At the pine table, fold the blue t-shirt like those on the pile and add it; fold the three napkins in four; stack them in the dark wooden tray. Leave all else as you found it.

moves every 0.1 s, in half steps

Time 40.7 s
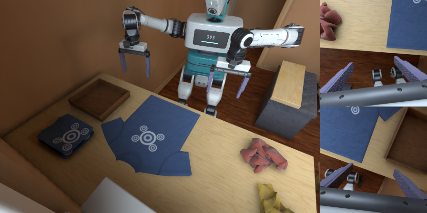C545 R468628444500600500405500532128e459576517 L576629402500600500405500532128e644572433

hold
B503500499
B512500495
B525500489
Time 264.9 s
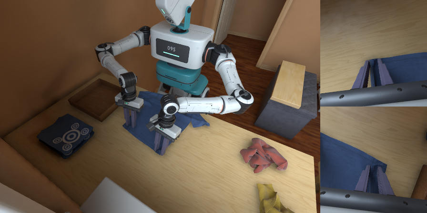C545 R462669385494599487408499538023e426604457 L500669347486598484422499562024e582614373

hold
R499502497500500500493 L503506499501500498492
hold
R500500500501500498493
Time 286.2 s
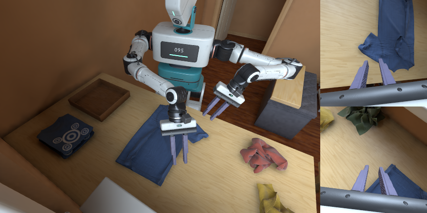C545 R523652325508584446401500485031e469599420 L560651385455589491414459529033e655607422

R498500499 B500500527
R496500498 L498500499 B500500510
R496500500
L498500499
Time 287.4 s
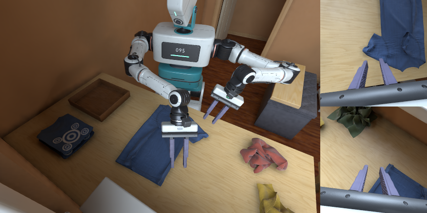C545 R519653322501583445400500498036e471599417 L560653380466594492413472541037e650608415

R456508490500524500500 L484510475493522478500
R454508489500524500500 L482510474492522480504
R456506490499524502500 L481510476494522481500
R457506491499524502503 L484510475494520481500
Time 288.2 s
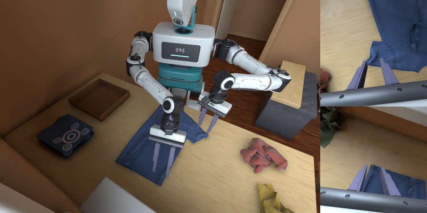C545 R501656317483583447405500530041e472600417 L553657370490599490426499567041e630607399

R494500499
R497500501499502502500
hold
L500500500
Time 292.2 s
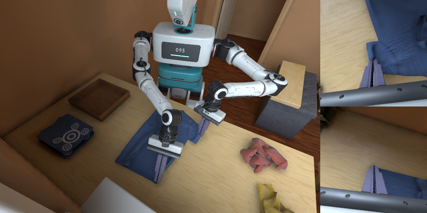C545 R498668314480582447406500535003e479607417 L551670371490599490430500571004e629613400

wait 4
R499504502 L500500500
R499502502 L499490502498498499500
R499496502502500496500 L496474503496496498500
R498490504 L494460503497496496500
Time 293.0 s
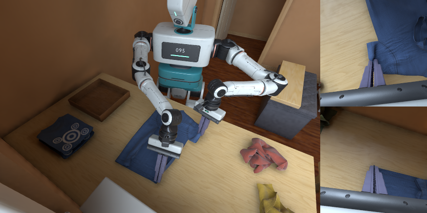C545 R498668314481583447406500535003e478607417 L551667371491599489428502570004e628612399

R496486503 L488456505498496495500
R496486503499500497500 L487458507496494495500
R496486503500500496500 L484460509496494495500
R494486503 L482462513496496495500
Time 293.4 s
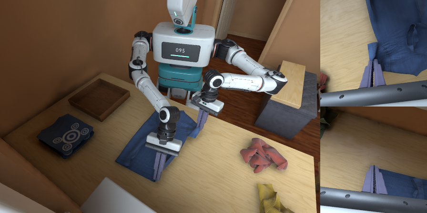C545 R497665315483583447406502535003e474605417 L548657373495599486426506567004e623607396

R492488502499500497500 L476466515496496495500e469472486
R493490505499500497500 L474468515496494495500
R490492506500502496500 L471472516497494496500e469458490
R491494504 L470476518497496496500e468456492
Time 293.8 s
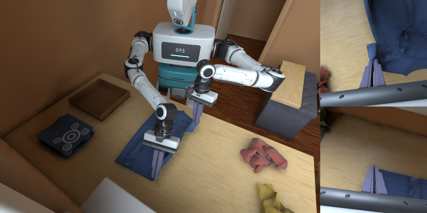C545 R495662316484583447407505535003e469604417 L542650376499598483424510564004e616600393

R491494504501500498500 L467480519496496495500e459462492
R492494507499500497500 L466482521496494495500e458462494
R490494506499500497500 L465484522497494496500e457466495
R488494505 L464488521497496496500e456468497
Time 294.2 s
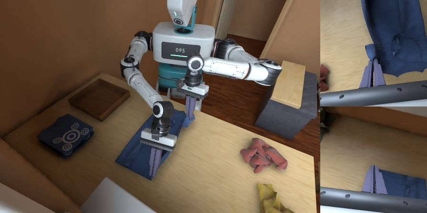C545 R493661317486584447407506535003e465603418 L535646381503598480422515560004e607592392

R490496506502500496500 L464492521497496496500e454464501
R489498508500500496500 L464496521497494496500e454470501
R489500508 L464500521497494496500
R489502508499500497500 L464504521496496495500
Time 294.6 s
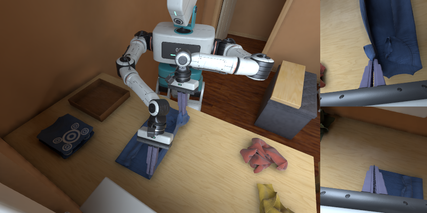C545 R491660319487584447407508535003e460602418 L526645385507597478420519557004e596586392

R490502506 L464508521496496495500
R490502506499500497500 L463508523496496495500e449482507
R490502506500500496500 L465510522496494495500e450472512
R490504506 L466516521497494496500e451484510
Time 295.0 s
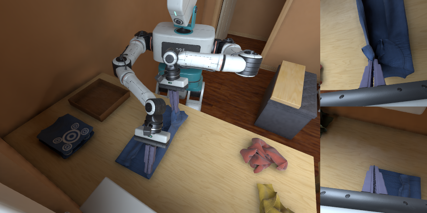C545 R488661320489584447407510535003e456602419 L518647390512596475419524553004e584582393

R490506506 L470522518497494496500
R491508504499500497500 L473526517496496495500
R494508503 L474532515496496495500
R494508503500500496500 L477536513496494495500
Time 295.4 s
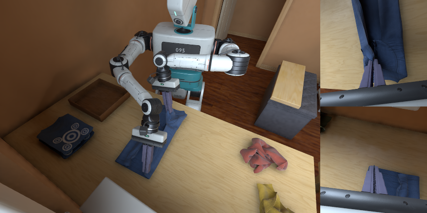C545 R486662321491584447407512535003e452603420 L512653394516595473418528550004e574583394

R495512504 L483538511496494495500
R495512504499500497500 L486538509497494496500
R496510503499500497500 L490534506497494496500
R498508499 L494528503497496496500
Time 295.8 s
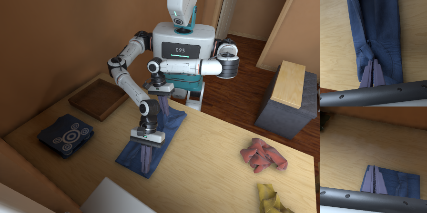C545 R485665322492584447407514535003e450605421 L509661396521594472417532545004e567587395

R500506500 L496522503
R502506501501500498500 L499516502498498499500
hold
hold
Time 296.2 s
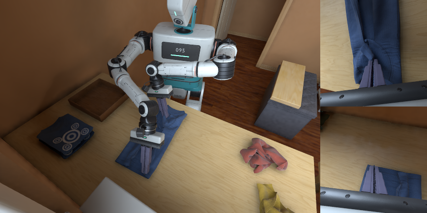C545 R485666322493585447408515535003e450605421 L508665396522593471416534543004e565589396

R500500500 L501500498501500498500
hold
hold
hold
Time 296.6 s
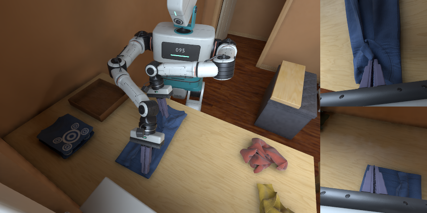C545 R485666322493585447408515535003e450605421 L508665396523593472417534543004e564589396

R496500503 L498500504
R494502503 L495500504
R494502503 L495500502
R494504503500502500511 L495502502500500500510
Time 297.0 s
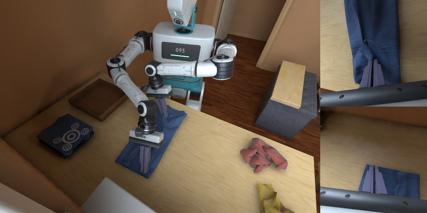C545 R484666322493585447408515535003e449605422 L507665397523593472417534543004e563589396

R493502505 L494502503
R490502506500500500521 L493500505500500500520
R488500505 L489500508
R489502508 L489500508
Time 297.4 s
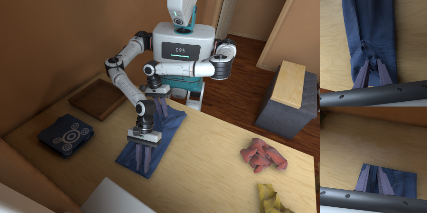C545 R482666324493584447408515536024e446605422 L505665398523593472417534544024e562589397

R486502509 L486500509
R484502509 L484500509
R484502509 L480502512
R481500510500500500503 L477502513500500500503
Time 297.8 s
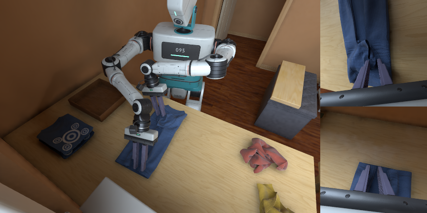C545 R478667326493584447408515536024e442605424 L501665400523593472417534543024e558589398

R482500513 L476500515
R480496512500500500504 L476496515501500503504
R484490512 L479490514503500506500
R487482511500500500505 L481482510504502509500
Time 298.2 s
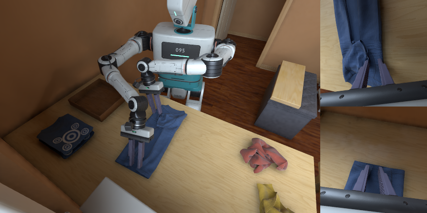C545 R474665329493584447408515536030e438605426 L496663403520594473416531544028e554590400

R492470514 L485470510505502512500
R499460515 L490458510507502513504
R505454516 L497454510508502511500
R508454515 L501458507508502511500
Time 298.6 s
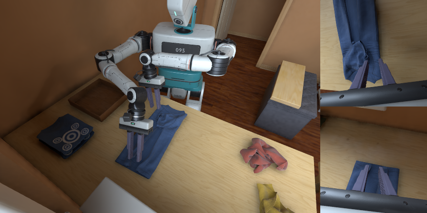C545 R474657331493584446408515536030e434600428 L495656405512596477414522546032e558586399

R505466512 L503466506508502511500
R503476506500500500503 L503474504506502510500
R503490504 L502486501503502506500
R502496501
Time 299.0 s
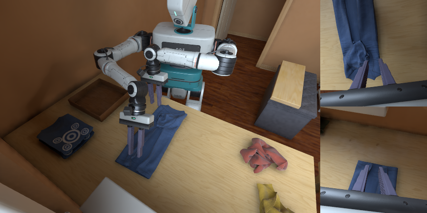C545 R475652333493584447408515536033e434598429 L495650406505598481414514549032e564584397

hold
hold
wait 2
R496496512504504497500 L510498498502494501500
R490490527506510497500 L521496495504488500503
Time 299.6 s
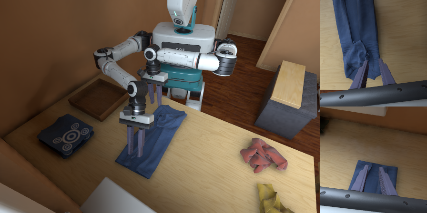C545 R475652334493584447408515536033e434597429 L495650406505598481414514548032e565585397

R482484547510520494500 L535492489508482502500
R477482565514526491503 L549488485510476503500
R478482570516528491500 L553488485512472504500
R481482569517528489500 L552490487512472504500
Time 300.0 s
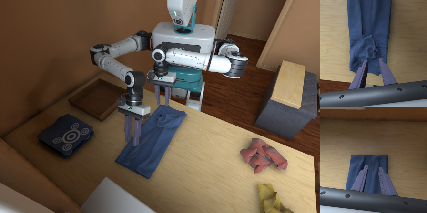C545 R470647347490590457417516554033e429594433 L506647403505599489406508532035e576585393

R484486568517528489500 L550492486511472501500
R488488569517528489500 L548492487511472501504
R492488566517528489500 L545494488512474502500
R493490564517528489500 L542496489512474504500
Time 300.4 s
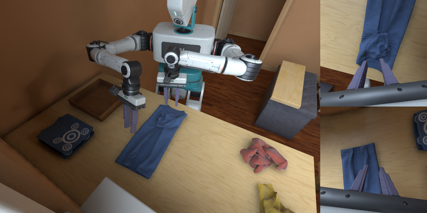C545 R467645360490594469430515570036e424592437 L515646401504600498401504514039e588587391

R497494562516528491500 L539496491510472503500
R500494559516528491504 L538496493511472501500
R506494557517528489500 L532498495511472501500
R509496555517528489505 L529500497510472503504
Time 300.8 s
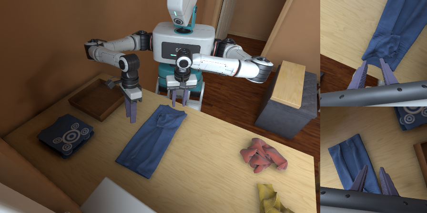C545 R467643375493599485451510586040e422591439 L525645399500600507400501490039e599589391

R512498554516528491500 L526500498512474504500
R517500552515528490500 L521500500512474504505
R521500550513528489500 L514500503510472503500
R524500549511530488500 L511500506508472502500e528498506
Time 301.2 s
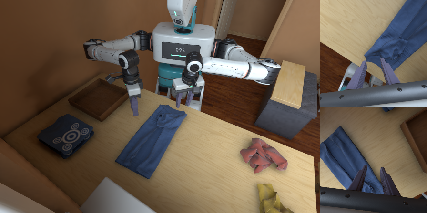C545 R470643386498600495469504595041e420592441 L529645399495599514404499472044e607591392

R530504550506530489503 L511502506505472503500
R533508549499530488504 L510504507503472504500
R534510547497532489500 L510508507503472504500
R536514547497532489500 L508512506503472504503
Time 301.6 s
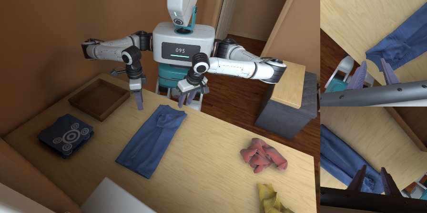C545 R477644398506600496495504600045e415594445 L532646401489598516414498449044e614591394

R541518547497532489500 L508516506501472503500
R542520545497532489500 L506518506500472504504
R544522544498532487503 L505520507502472505500
R547526543498532487500 L507522508503472504500
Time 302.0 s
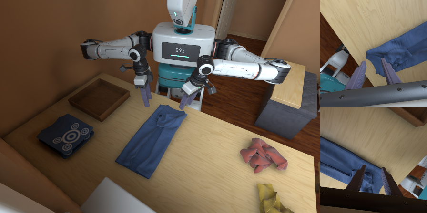C545 R487648408513599491520506598048e412596449 L533650402482597514427496432048e620594395

R550530542497532489500 L506524506501472503500
R552530539497530489500 L506524506501472503500
R548526533498526490500 L504522505503476504500
R543522525498522492500 L503518504501480503503
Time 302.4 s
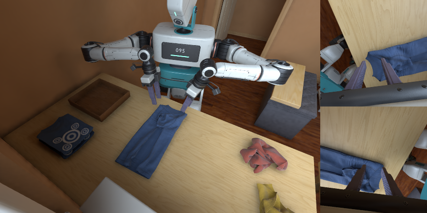C545 R498655417518597485542506591048e413599447 L534655404477597510443495418048e625596397

R532518517498516495500 L503514504501486503500
R521512511500510496500 L501510503501492503500
R512506507 L500506500500496500500
R504502502501502498500 L500500500
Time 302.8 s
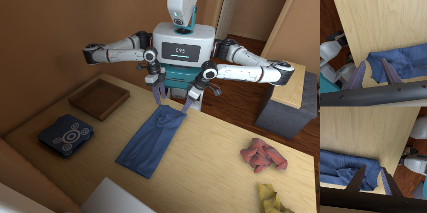C545 R503657420520596483550505586048e416600444 L535658404475596509449495414051e627597398

hold
hold
hold
hold
R500506500 L498506499
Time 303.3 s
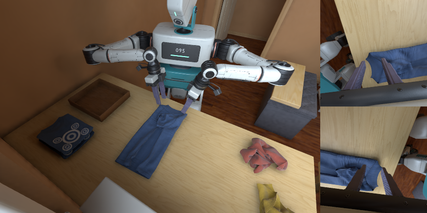C545 R503658420520596483550505586048e416600444 L535657404475596509449495414051e626597398

R500512500 L498514499
R500522500 L500524500
R500530500 L502530501
R500534500 L502534501e500510500
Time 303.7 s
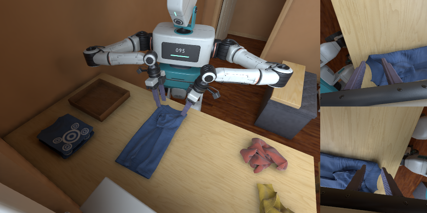C545 R503662420520597483550505586048e415603444 L534662404475596509449495414051e626599398

R500532500 L500532500e500506500
R499528502 L500528500
R500522500 L500522500
R500518500 L500518500
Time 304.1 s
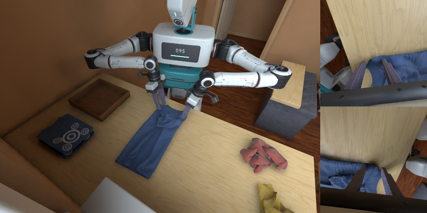C545 R503669420520596483550505586048e415606444 L534669404475596509449495414051e626601398

R500512500e503498499 L500512500
hold
R500508500500500500500
hold
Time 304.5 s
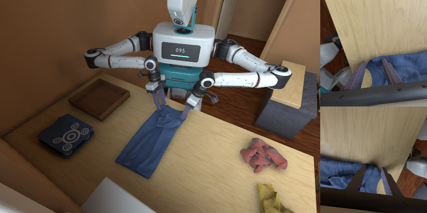C545 R503669420520596482550506586048e415606444 L534669404475596508449494414051e627602398

hold
R497508496502500501493 L499506497503500499490
R496508495502500501485 L497506494503500499482
R493508492 L496506491
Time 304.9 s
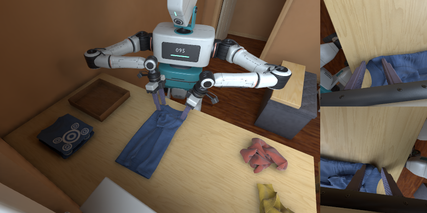C545 R503669420520596482550505586048e415606444 L534669403474596508449494414039e626602398

R492508489500500500476 L496506491501500498475
R492508489 L497508496
R496508495503500499490 L497508496501500498490
R494508494 L497508494
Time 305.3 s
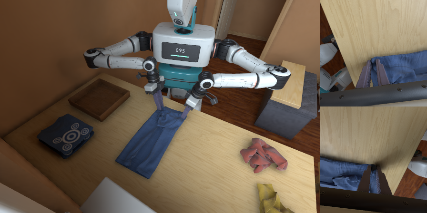C545 R501669417520596482550506586016e415606445 L533669402475596508449494414015e625602397

R494508494502500501492 L498508495503500499492
R496508495502500501492 L498508495503500499493
L501508498503500499495
hold
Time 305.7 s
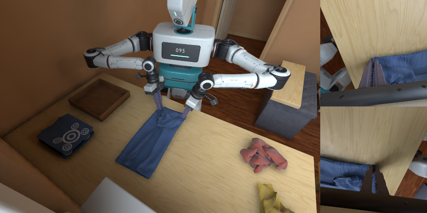C545 R501669417520596482550506586007e414606446 L533669401475596509449494414007e625602397

hold
hold
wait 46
R497502496 L499502497
R495492493 L497492494
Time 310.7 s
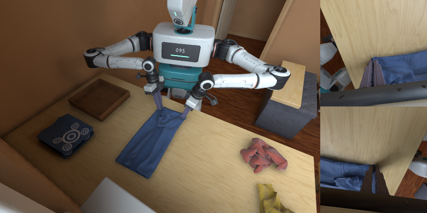C545 R501669417520596482550506586007e414606446 L532669401475596509449495414004e625602397

R491478486 L491478486498500499500
R489464483 L490464481497500501500
R486460479497500501495 L487460477496500503500
R485464476 L485462474495500502500
